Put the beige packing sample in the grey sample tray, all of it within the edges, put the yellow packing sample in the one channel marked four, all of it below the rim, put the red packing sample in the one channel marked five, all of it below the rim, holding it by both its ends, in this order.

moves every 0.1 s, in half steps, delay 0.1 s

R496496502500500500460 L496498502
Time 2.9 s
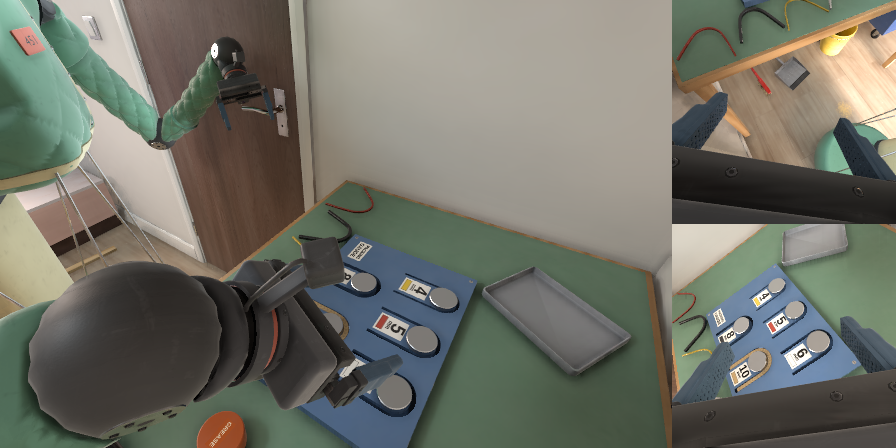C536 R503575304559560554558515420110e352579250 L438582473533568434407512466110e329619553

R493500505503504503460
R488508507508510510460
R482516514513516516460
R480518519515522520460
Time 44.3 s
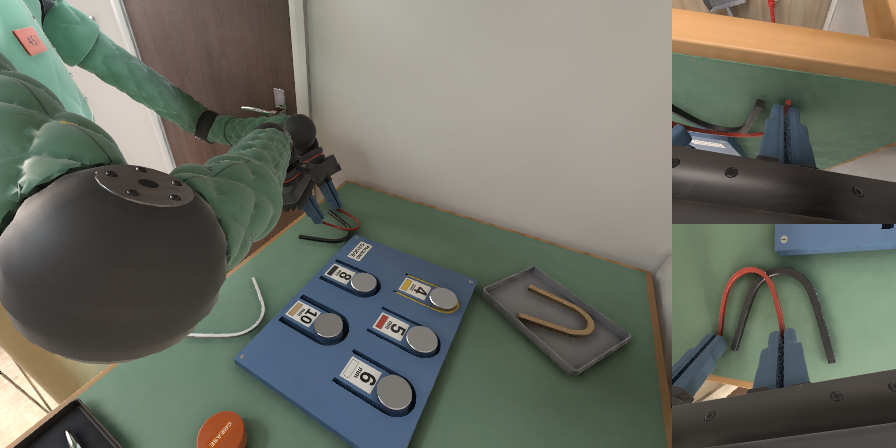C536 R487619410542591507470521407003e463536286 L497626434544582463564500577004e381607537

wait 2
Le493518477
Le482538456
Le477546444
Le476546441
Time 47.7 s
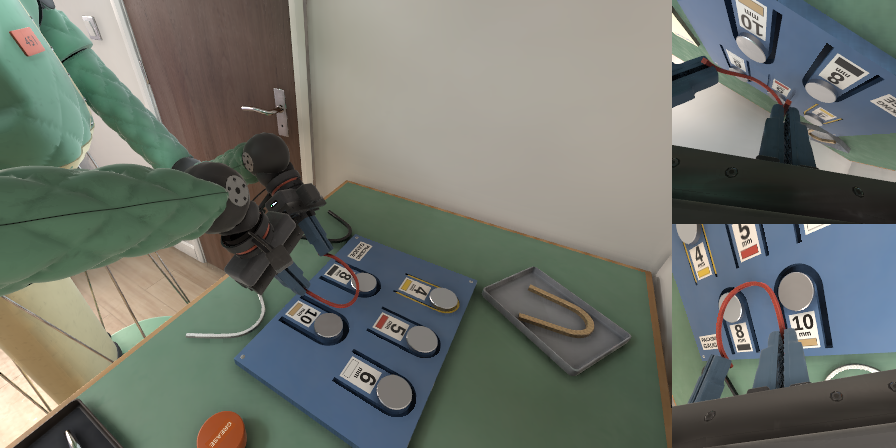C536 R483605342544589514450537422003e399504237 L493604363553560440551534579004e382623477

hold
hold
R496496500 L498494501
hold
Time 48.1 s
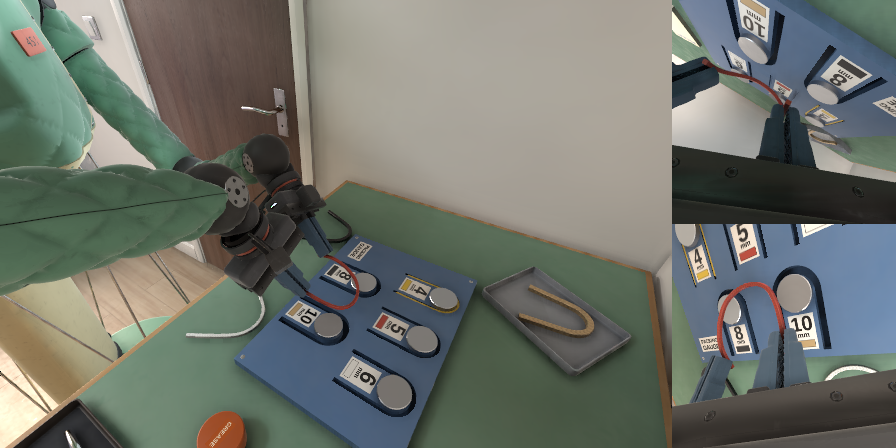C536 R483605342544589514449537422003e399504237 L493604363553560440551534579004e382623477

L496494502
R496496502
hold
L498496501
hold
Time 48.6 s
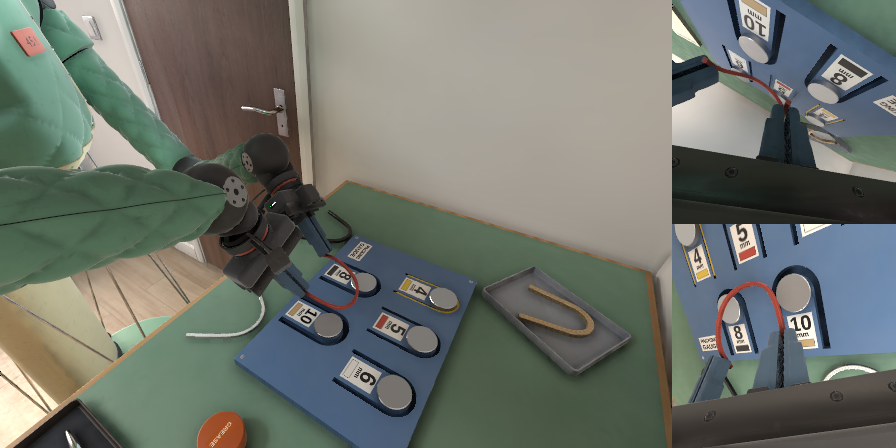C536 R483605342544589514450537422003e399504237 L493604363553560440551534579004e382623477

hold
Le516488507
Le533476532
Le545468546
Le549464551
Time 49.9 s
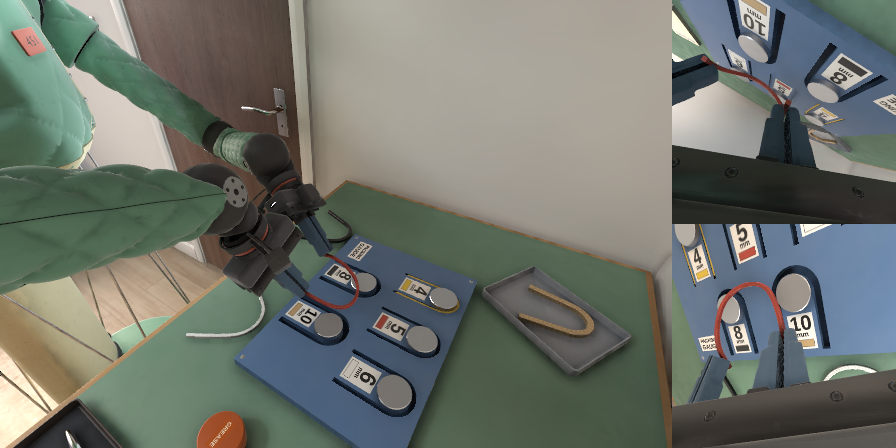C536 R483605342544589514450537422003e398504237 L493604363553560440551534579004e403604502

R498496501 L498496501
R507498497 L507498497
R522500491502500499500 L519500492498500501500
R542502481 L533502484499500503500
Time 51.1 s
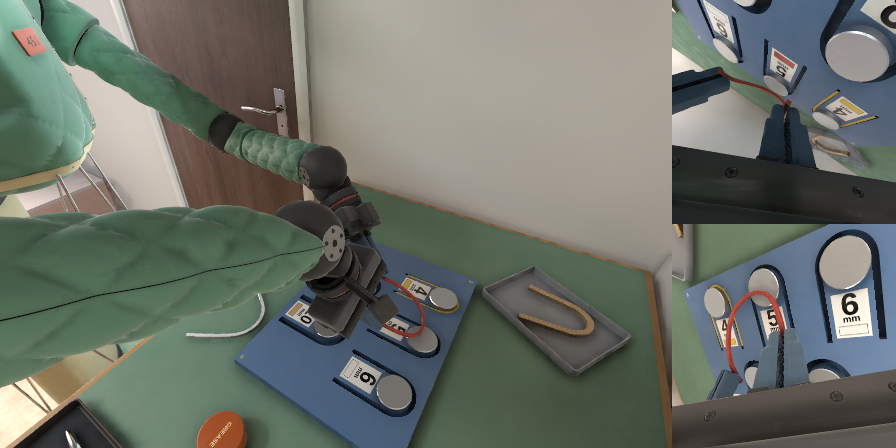C536 R517609327545587519451542423003e407507240 L520607350547561436550541576004e416592484

R530498488502500499500 L521498489499500503500
R512496497 L507496497
hold
hold
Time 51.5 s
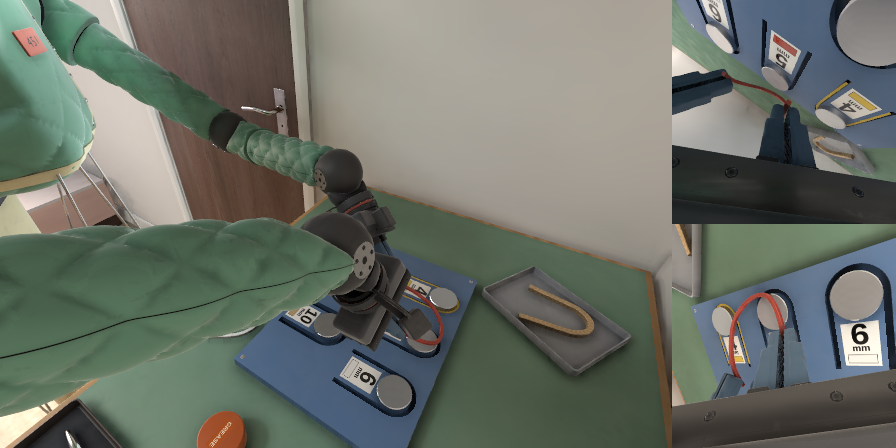C536 R521609325545587519451542424003e408507240 L523607349546562436549542576004e418590481

hold
hold
hold
L497498499
R498496501
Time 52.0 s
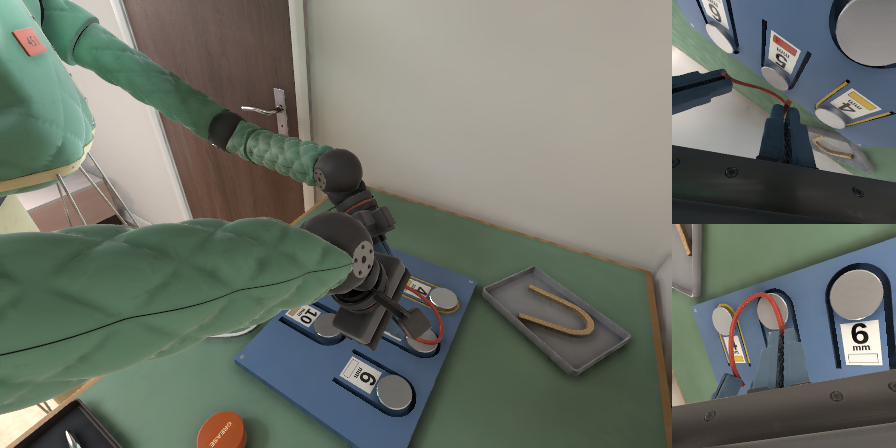C536 R521609325545587519451542424003e408507240 L523608348546562436549542576004e418590481

hold
hold
hold
R501502497 L499502498
R504510494 L502510495499500498500
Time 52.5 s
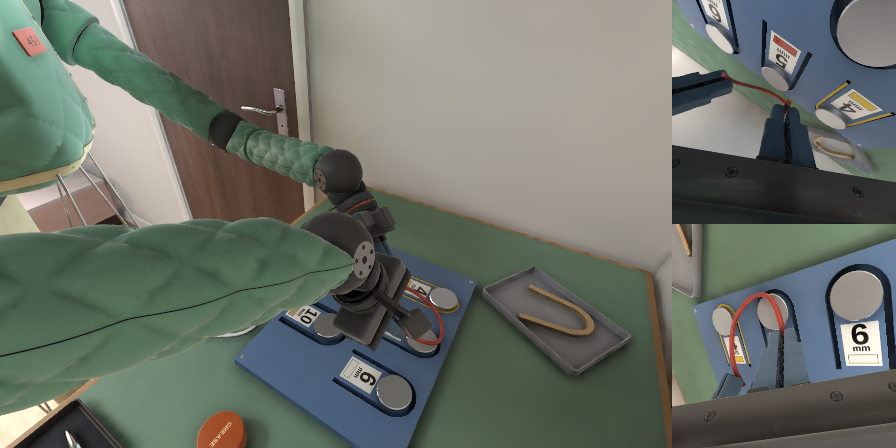C536 R521609325545587519451542424003e408507240 L523608348546562436549542576004e418590480

R503522492 L505522491
R502528495 L504530490499498498500
R497528503 L501530491
R490524513499502498500 L495524493500500500500
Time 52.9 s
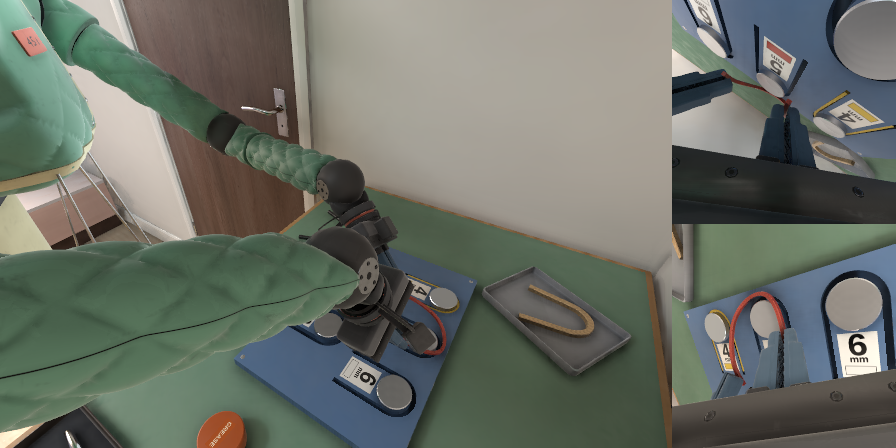C536 R523615324545587519451542424003e411509241 L525614346547561436549542576004e416592477

R483518522 L492516497501502502500
R479510528499500498500 L490510497501502502500
R478506526499500498500 L490506497501502502500
R479506524 L492504497502502504500
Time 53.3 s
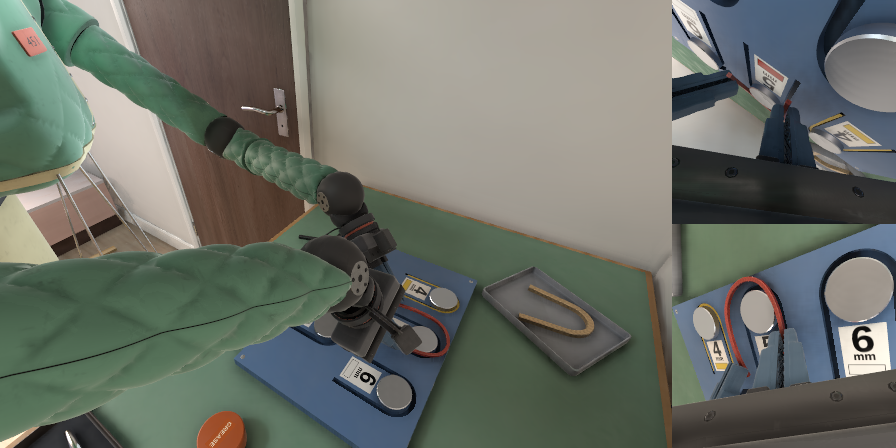C536 R520619328546587519451543424003e413510242 L524618345546562436549542576004e416593476

R484504519 L493502499
R486502514 L493502499503500501500
R487500512 L492502501
R489500511 L492498501501502502500
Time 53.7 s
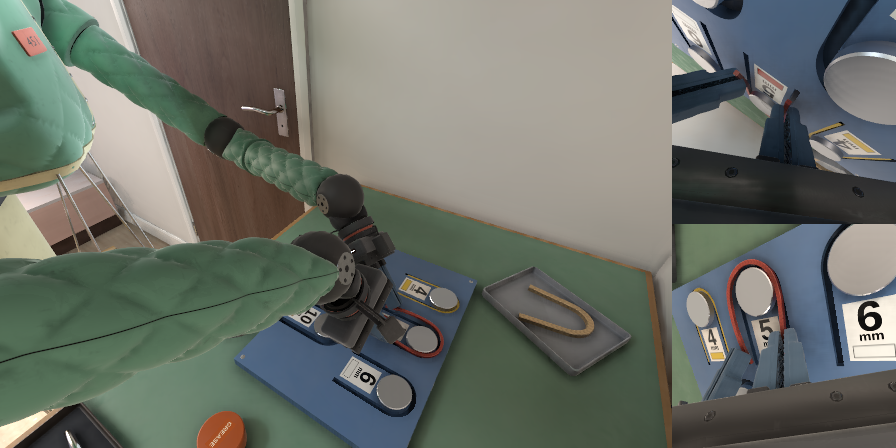C536 R517620332546587519451543424003e413511243 L523619344544563437549542576004e416593476

R490498508 L494498502
R492498507 L496498502
hold
hold
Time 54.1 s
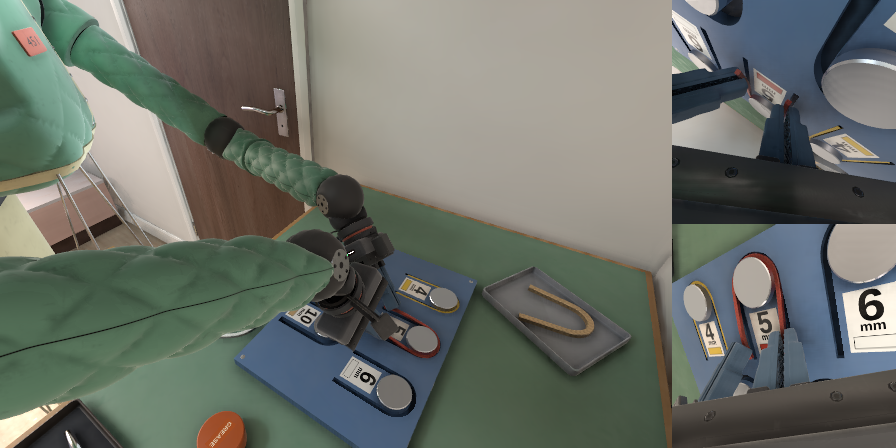C536 R516621333547587519451543424003e414511243 L522620345543564436549542576004e416593476

hold
hold
hold
L494494502
hold
hold
hold
hold
L496496502
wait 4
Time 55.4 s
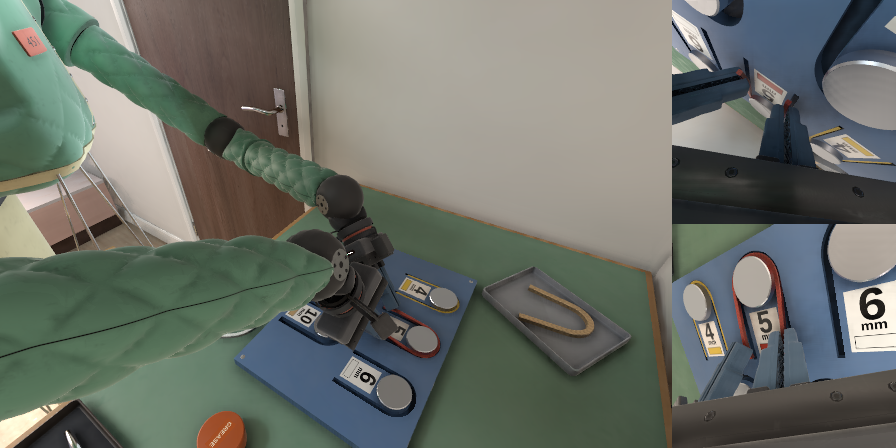C536 R516621333547587518451543424003e414511243 L522620345543564436549542576004e416593476

hold
R494496502500500500510 L496496502500500500510
R494496502500500500506 L496496502500500500506
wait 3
L498496501
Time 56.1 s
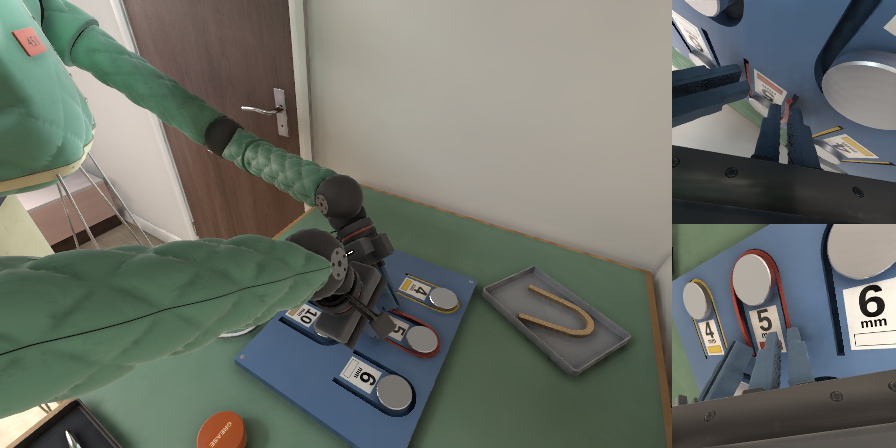C536 R515621333547587519451543424009e414511243 L522620345543564436549542576009e416593476

hold
hold
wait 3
R496494502
hold
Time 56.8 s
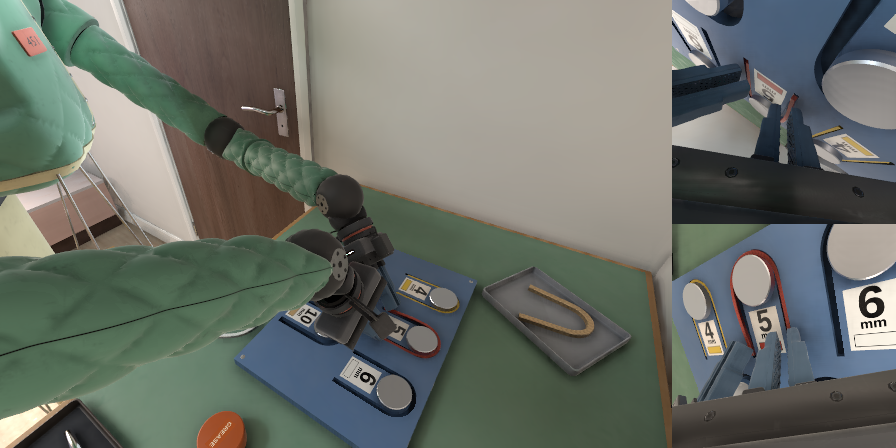C536 R515621333546587519451543424009e414511243 L522620345543564436549542576009e416593476

hold
R498496501 L496494502
R498490501 L493486505502498499500
R497482499497500499540 L492476512503494501535
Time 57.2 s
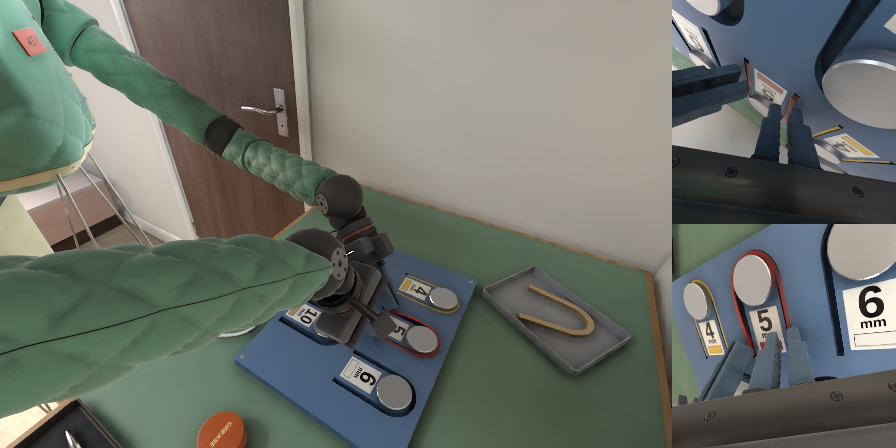C536 R515620333547587519451543424009e413511243 L522619345544564437549542576009e416593477

R499476498494500500540 L488464522505490502500
R504476500491500504540 L483452533508488503500
R518482506482500509533 L476450547509486505500
R531490511473502513500 L470454558509484505500
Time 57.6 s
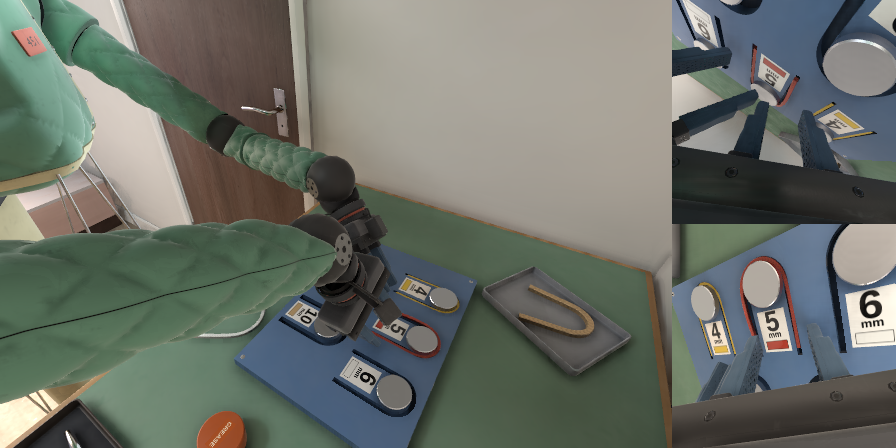C536 R517616333544589512450535421058e416511244 L519610352547568444541539583044e416592482

R537496517467502514500 L466458559510484504500e503494533
R537498515465502514500 L467462557510486504500e504492531
R536498513467502514500 L474470543506488504500e504494520
R530502509472502511500 L479480528503492503500e502496510
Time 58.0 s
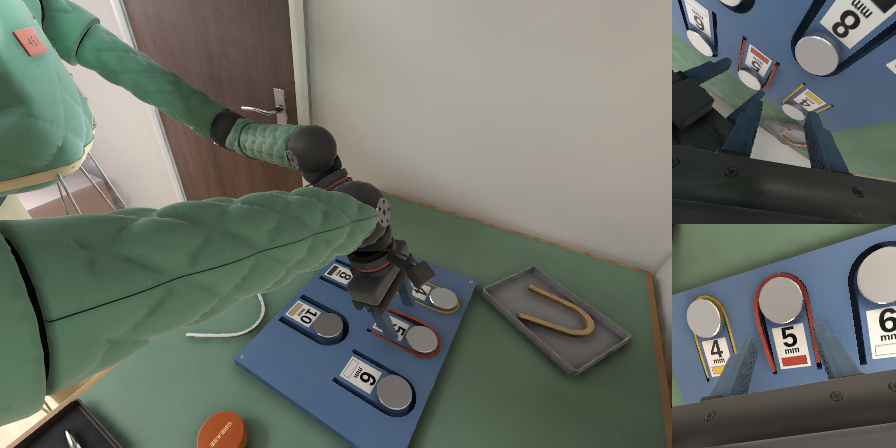C536 R526616336534593489446510416058e430519252 L513603364550573454530535589044e416592491

R516514507481500508500 L487488512e503496497
R504522500491500504500
R497520497
R493512494
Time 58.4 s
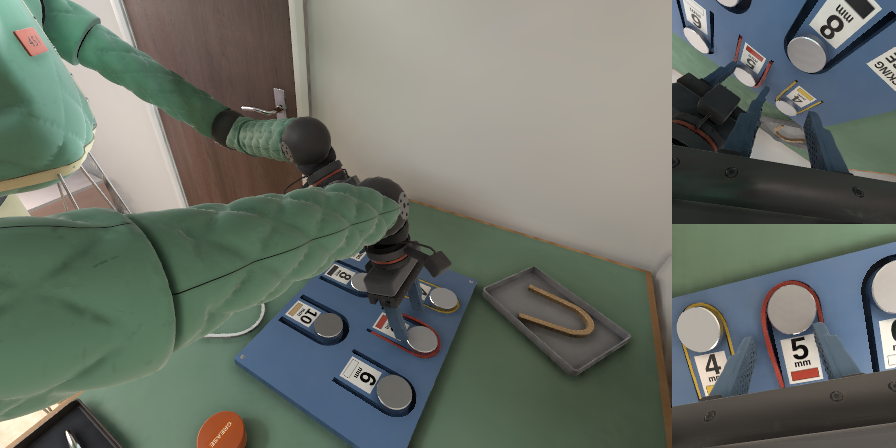C536 R528621336530593481446500416058e436522256 L512602365551574455529535589044e415592492

R490504491
R489498489
R492496490 L496496502
R493496494
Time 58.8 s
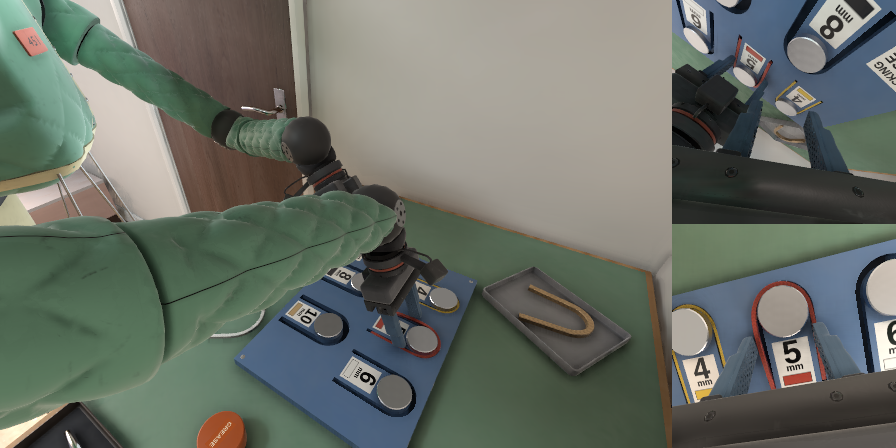C536 R527622334530593481446500416058e435521255 L511602365551574455529535589044e415592492

hold
R499496503
R500496506
R501496508
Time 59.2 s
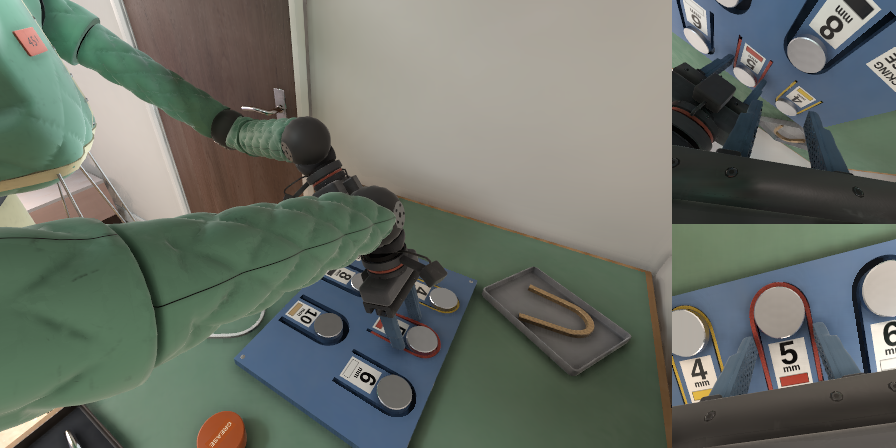C536 R527622334530593481446500416058e435521255 L511602365551574455529535589044e415592492

R501496508
hold
R499496503
hold
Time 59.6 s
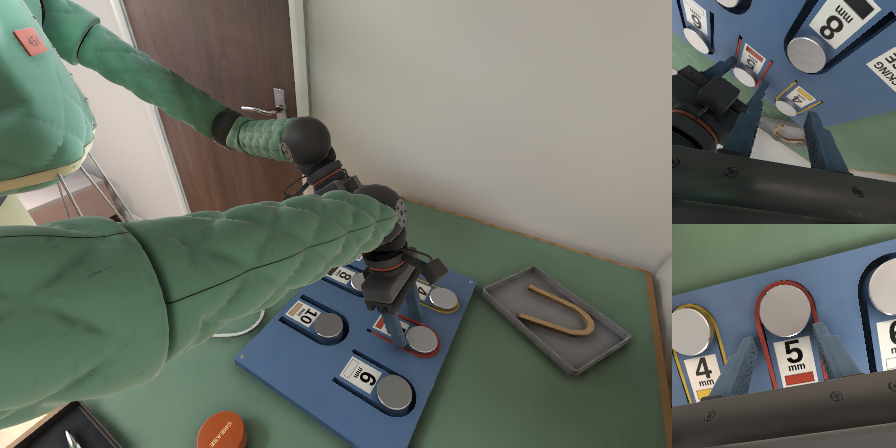C536 R528622335530593481446500416058e435522256 L511602365551574455529535589044e415592492

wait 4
L498498501
hold
hold
L498496501
hold
R498496501500500500514
R497494499
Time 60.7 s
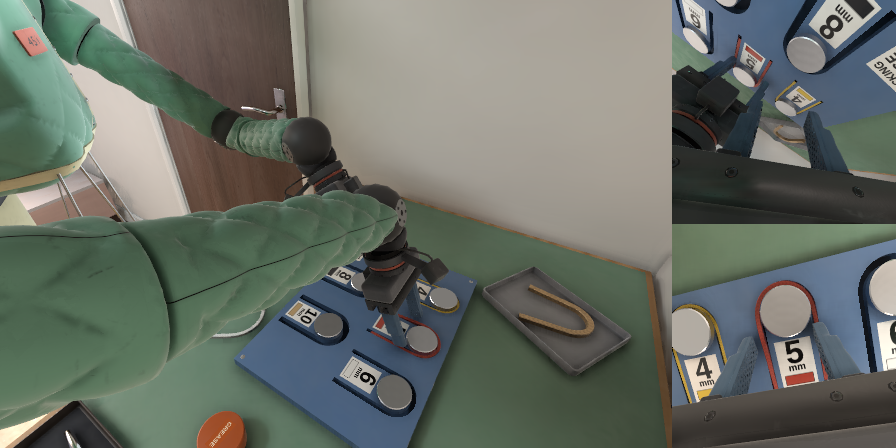C536 R528622335530593481446500416058e435522256 L512602365551574455529535589044e415592492

R501492497
R509492490
R515494485
R514498486
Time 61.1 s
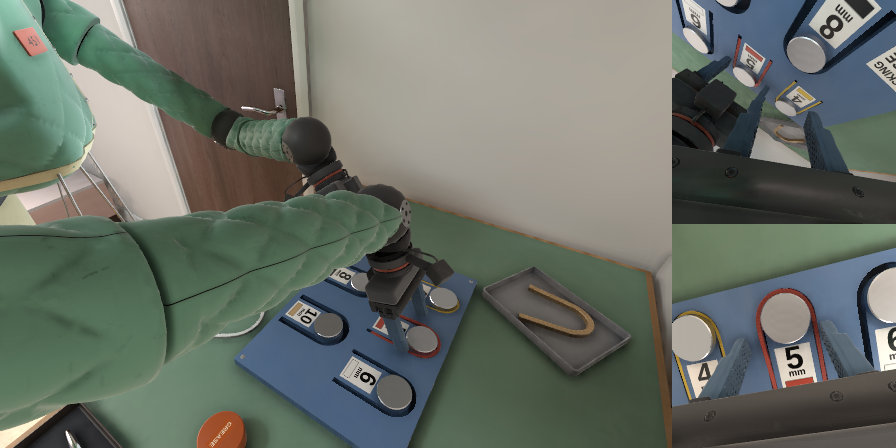C536 R530621333530593481446500416072e435521256 L512602365551574455529535589044e415592492

R511502489
R503502490
R496498491
R493496492
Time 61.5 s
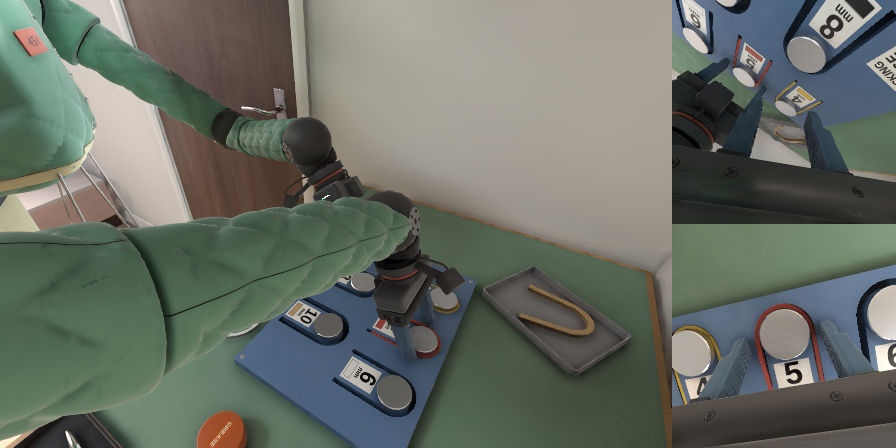C536 R531622330530593481446500416072e434521255 L512602365551574455529535589044e415592492

R491496495
hold
hold
R500496504
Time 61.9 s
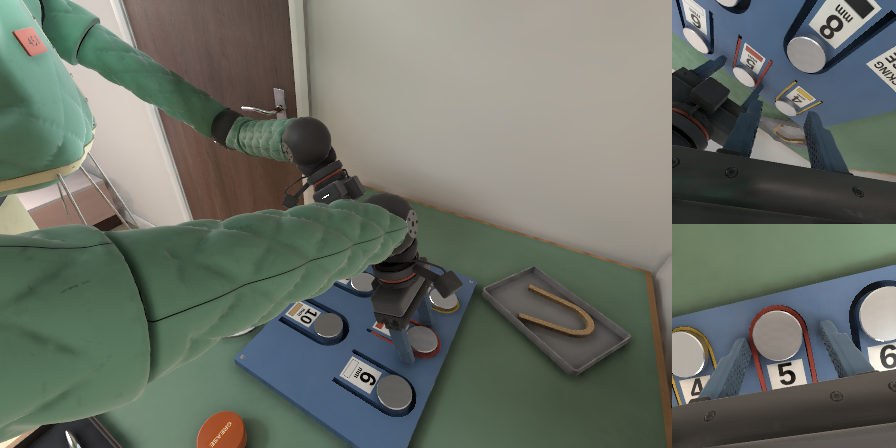C536 R530622330530593481446500416072e434521255 L512602365551574455529535589044e415592492

R501494508
R501494508
hold
R497496503
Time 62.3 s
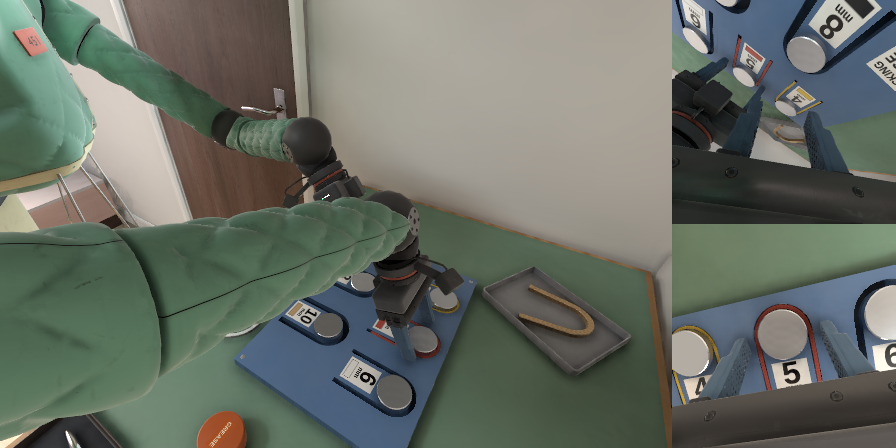C536 R531622331530593481446500416072e435521255 L512602365551574455529535589044e415592492

hold
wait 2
R498486501501500497500
R496472500504498494494
R483456496507496491500
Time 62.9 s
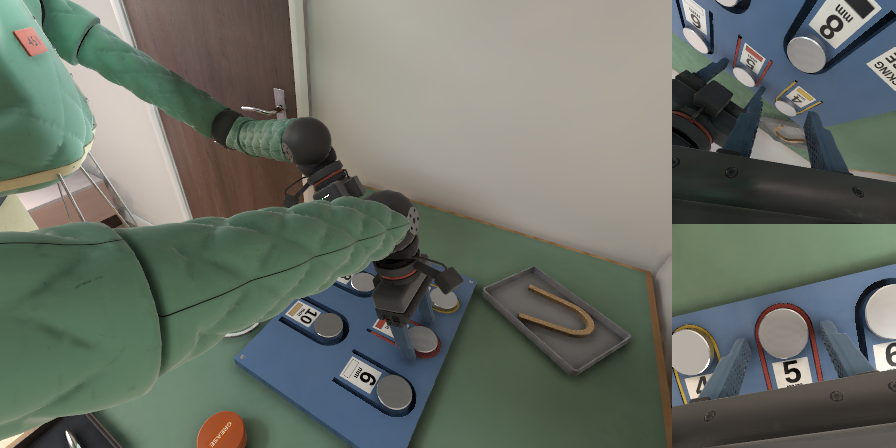C536 R531620331531593482446502416072e433520254 L512602365551574455529535589044e415592492

R468442490509496485500
R446436483511496485500
R427434476511494485500 L496496500
R420438472511494485500
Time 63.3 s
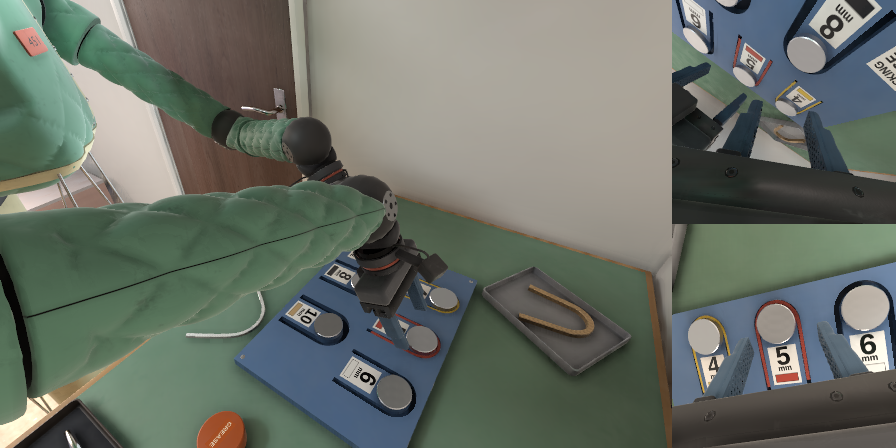C536 R523609328541591489449513415066e418512245 L512602365551574455529535589044e415592492

R422444474511494485500
R442458480509496490500e432472472
R462474487506498493500
R482486494 L501498502
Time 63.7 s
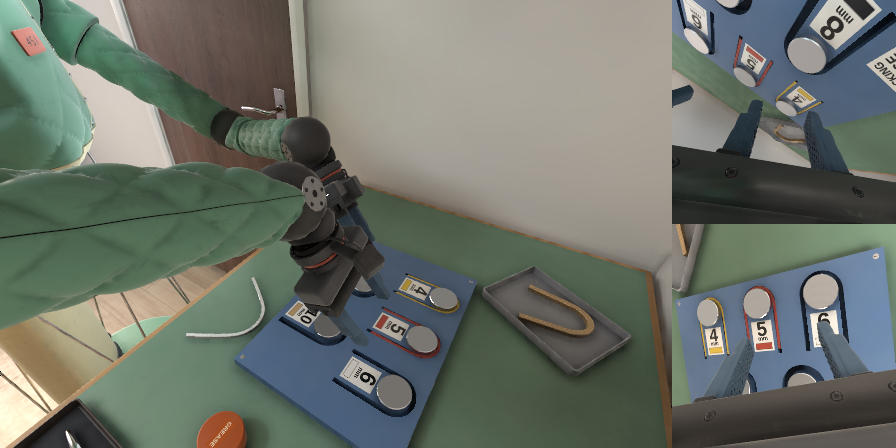C536 R509598323550587497454523414066e401504238 L511602365551574455529535589044e415592492

hold
hold
R496496502 L496496502
hold
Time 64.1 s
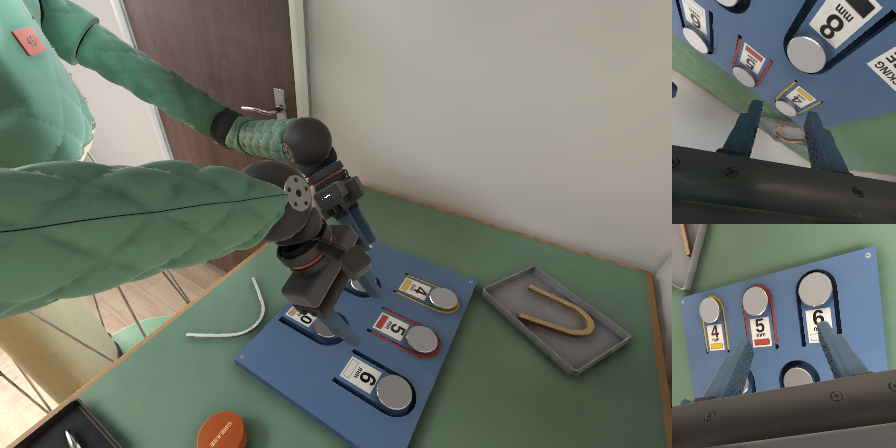C536 R508598322550586498454524414066e400503237 L512602365550574455529535589044e415592492

hold
L496496502
hold
hold
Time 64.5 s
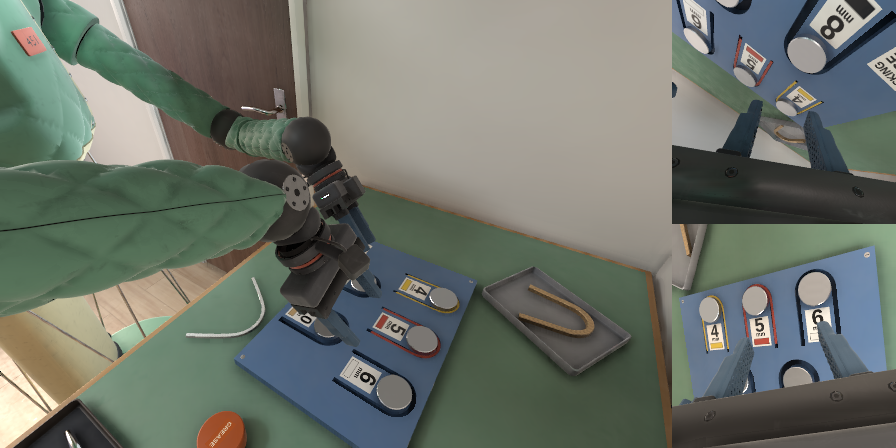C536 R507598322550586498455524414066e400503237 L512602365551574455529535589044e415592492

hold
hold
hold
hold
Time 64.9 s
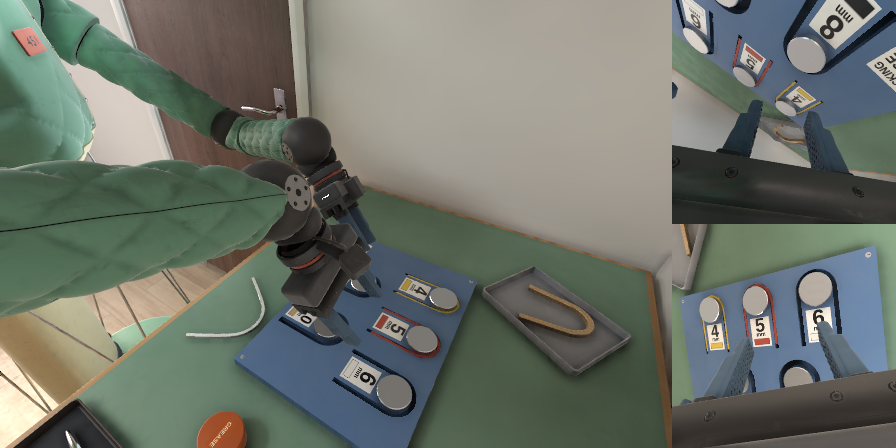C536 R507598322550586498455524414066e400503237 L512602365551574455529535589044e415592492

hold
hold
hold
hold
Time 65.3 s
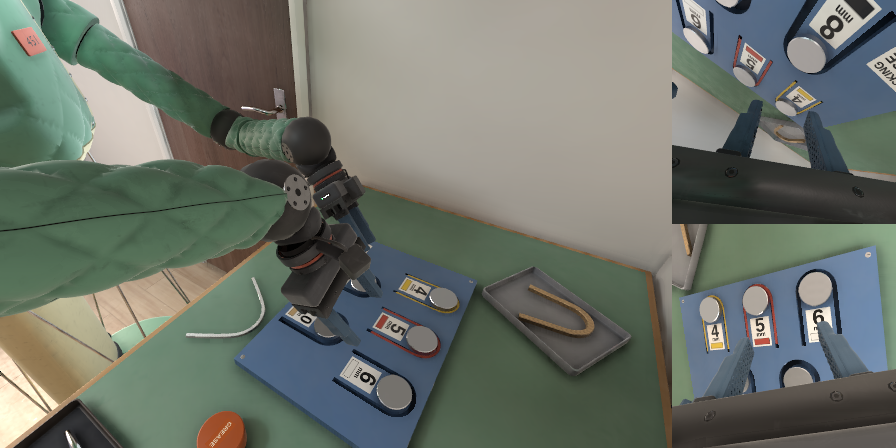C536 R507598322550586498455524414066e400503237 L512602365551574455529535589044e415592492

done
